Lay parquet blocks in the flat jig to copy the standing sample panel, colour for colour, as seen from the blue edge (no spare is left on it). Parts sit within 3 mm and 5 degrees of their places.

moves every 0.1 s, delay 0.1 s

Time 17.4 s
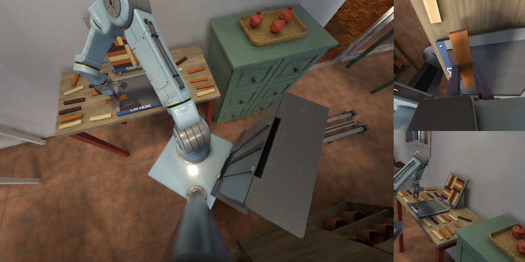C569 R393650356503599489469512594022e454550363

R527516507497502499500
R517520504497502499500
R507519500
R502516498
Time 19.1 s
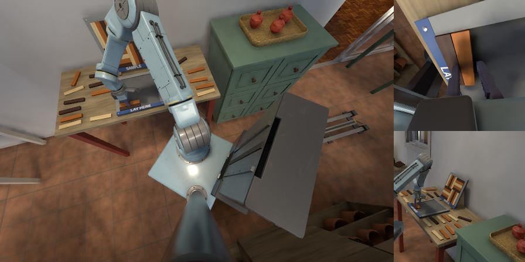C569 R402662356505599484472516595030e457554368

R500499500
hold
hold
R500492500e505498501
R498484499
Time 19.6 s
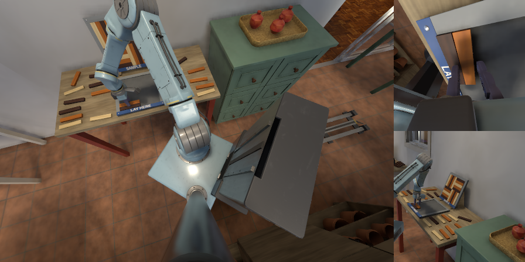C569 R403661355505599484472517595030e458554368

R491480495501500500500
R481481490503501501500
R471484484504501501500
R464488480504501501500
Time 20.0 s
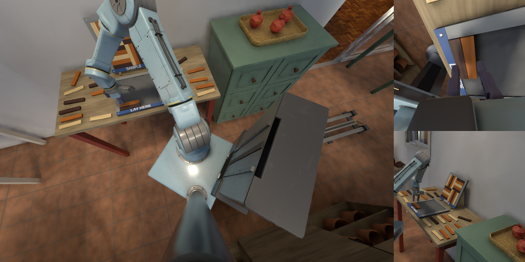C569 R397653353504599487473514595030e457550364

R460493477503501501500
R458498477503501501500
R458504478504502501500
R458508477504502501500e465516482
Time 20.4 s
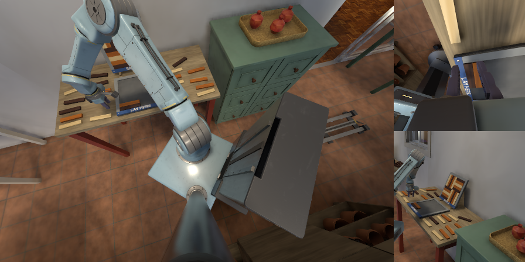C569 R380651343503600492474508596030e445550356

R464513480504501501500
R470517484504501501500
R480520489503501501500
R490521494503501501500
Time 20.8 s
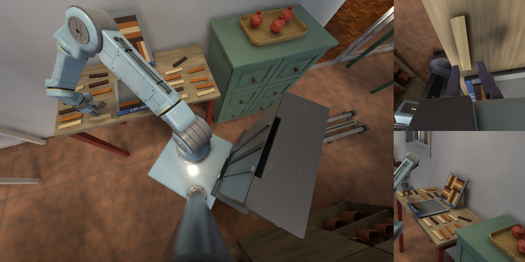C569 R365657335501600498476503597030e431557349

R496514499
hold
R500500501
hold
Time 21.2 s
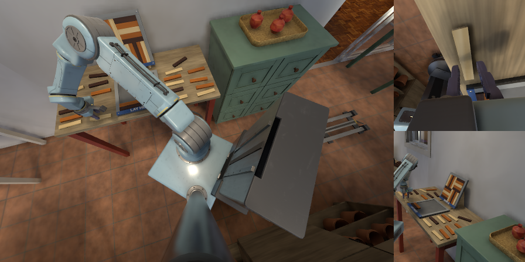C569 R363662334501600500476500597030e426561347

R500502500
R501508500
R501514500
R501512500
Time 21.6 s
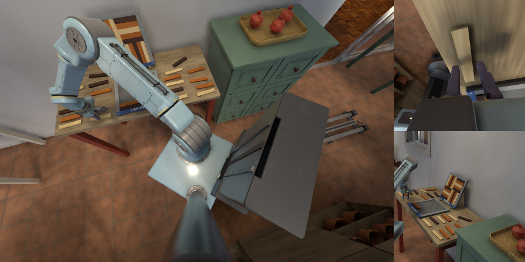C569 R364664334501600500477500597030e426561347

R500506500
hold
hold
R500500500500500500470
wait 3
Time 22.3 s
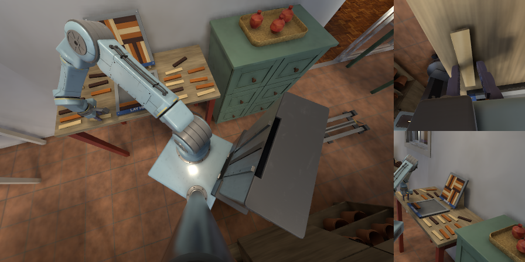C569 R364666334501600500476500597030e425563347

hold
hold
hold
hold
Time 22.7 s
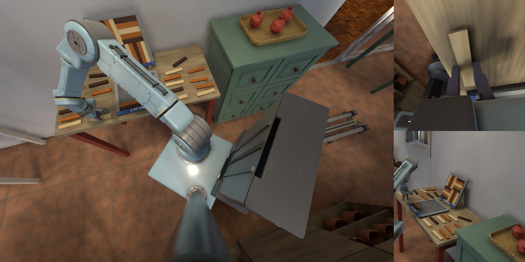C569 R364666334501600500476500597023e425563347

R500498500
R500490500
R500483500
R500487500
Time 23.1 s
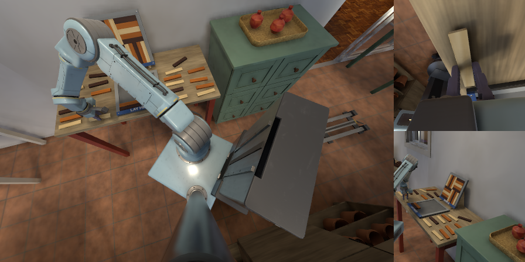C569 R364664334501600500477500597022e425562347

R500495500
hold
hold
R501494505500508500500
R503488511500516500500
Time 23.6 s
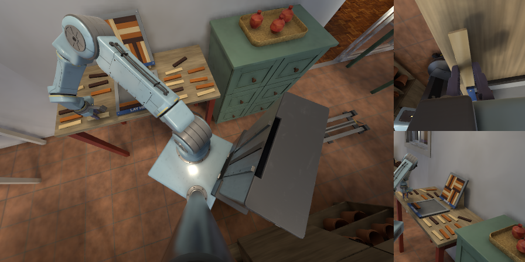C569 R364661334501600500476500597022e426560346

R505485516500519501500e511491505
R506486520500519500500
R507488523500519500500
R508489525500519500500
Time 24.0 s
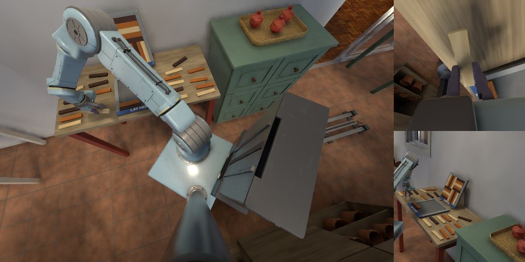C569 R366656340500600500502500600022e431556348

R509491527500518500500
R509493528500518500500
R509494528500519500500
R509495530500519500500
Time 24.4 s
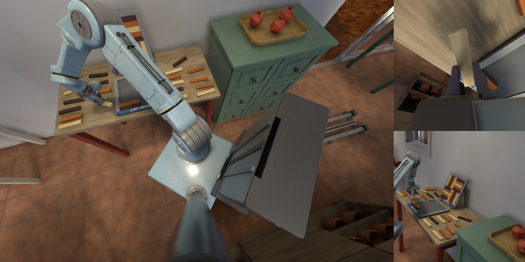C569 R369652352500600500529500596022e435553351

R509496530500519500500
R508498528500518500500
R509499529500519500500e508503511
R509501530500519500500
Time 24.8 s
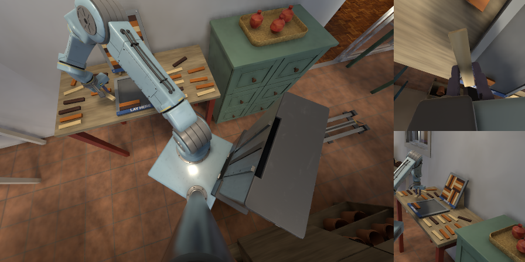C569 R373650364500600500555500583022e439553354

R509502530500518500500
R509503528500519500500
R508505526500519500500
R507507523500518500500
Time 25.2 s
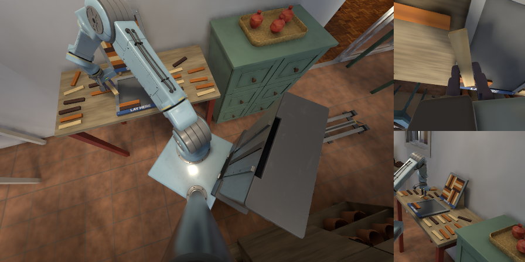C569 R377651377500600499577500564022e442555358

R506509520500519500500
R505509517500518500500
R503511512500516500500
R502514507500513500500
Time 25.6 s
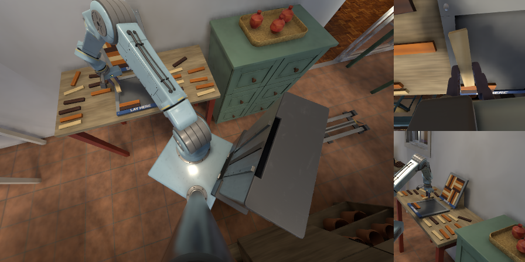C569 R379654386500600499592500540022e442558360

R499514503500508500500
R498514502
R497513501
R497510501
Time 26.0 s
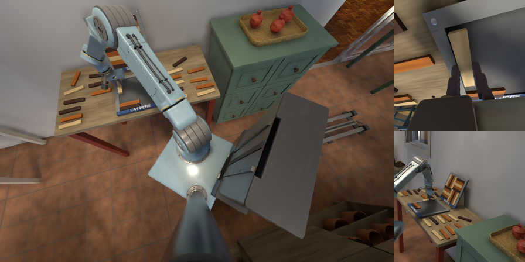C569 R379661388500600499596500528022e440562362

R496505501
R496502502
hold
R499500501500500500510
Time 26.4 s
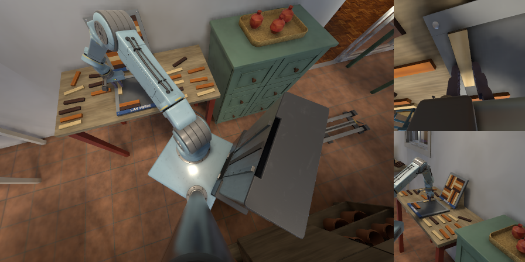C569 R378663389500600499596500528022e438565362

R500499501501500500508
R500500500
hold
R500500500
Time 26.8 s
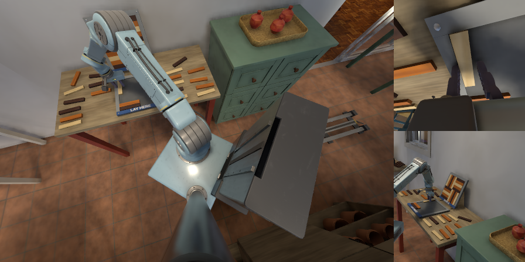C569 R377663389500600500596500528030e438565362

R499498500
R498497499
hold
hold
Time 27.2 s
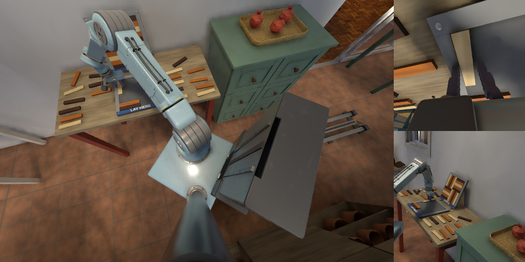C569 R377663389500600500596500528030e437565361

hold
R500493500e505498503
R499486499500501500500e506493500
R494484494500508501500e499491493
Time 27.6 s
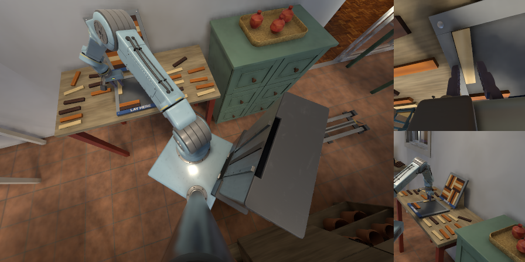C569 R377661389500600500596500528030e438565362

R487487486499515500500
R481488479499518500500
R477489476500518500500
R474491472500519500500
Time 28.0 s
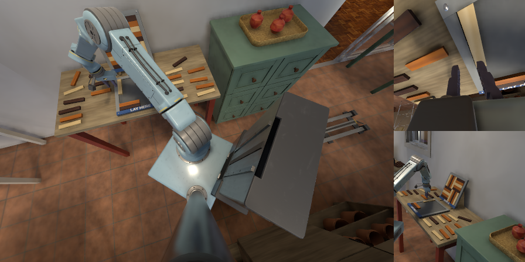C569 R371655382500600499600500507030e435561357

R472493470500519500500
R473495471500518500500
R472496470500519500500
R472498470500519500500
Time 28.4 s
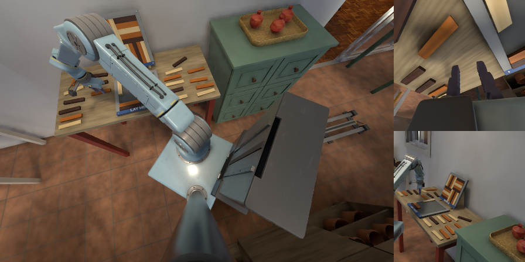C569 R359652369500600499598500478030e427561347

R472499470500518500500e481509481
R472500470500518500500
R472501470500519500500
R472502469500519500500
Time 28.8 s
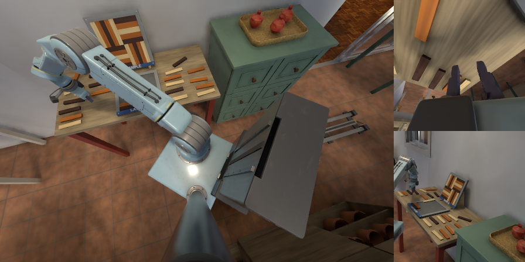C569 R347651356500600499587499451030e418564338

R473503471500518500500
R473503471500518501500
R472505470500519501500
R473507471500519500500
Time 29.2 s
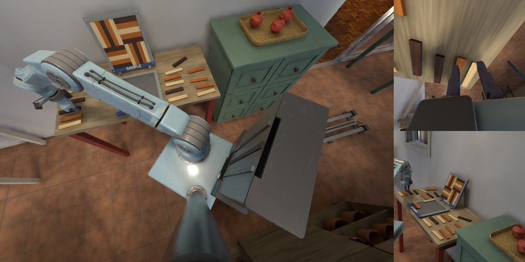C569 R335653343500600499570499429030e410571328

R474509472500518500500
R477510475500518500500
R481512480500518500500
R487516486500516501500
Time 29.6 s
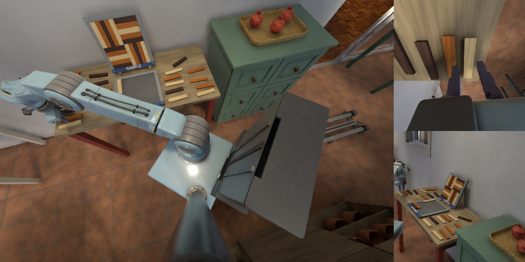C569 R324657332501600499548498412030e402583318

R493517493500513501500
R497510498500508500500
R499504499
hold
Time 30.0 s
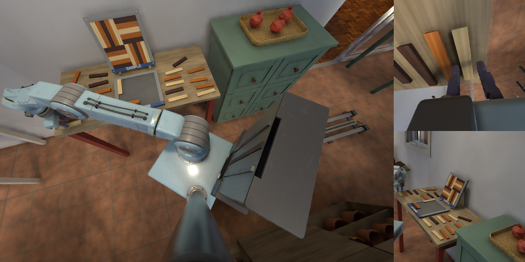C569 R322662329501600499532499405030e399592314

hold
R500508500
R500515500
R499513500
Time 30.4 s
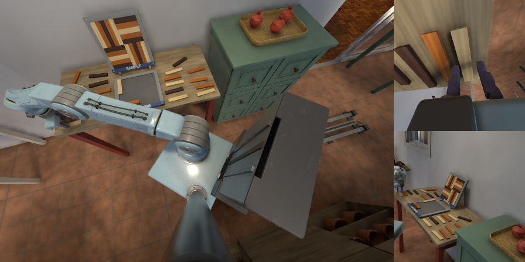C569 R322664329501600499533499405030e399593314

R499505500
hold
hold
R500500500500500501470
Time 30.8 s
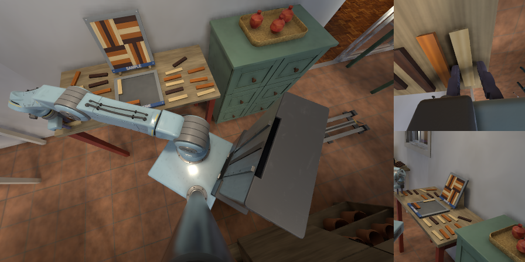C569 R321667329501600499533499406030e399595314

hold
hold
hold
hold
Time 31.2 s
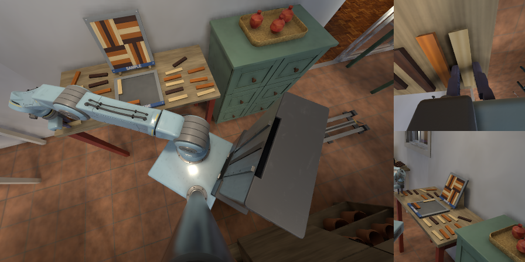C569 R321667329500600499533499405023e399594315

hold
R500498500
R500490500
R501483500
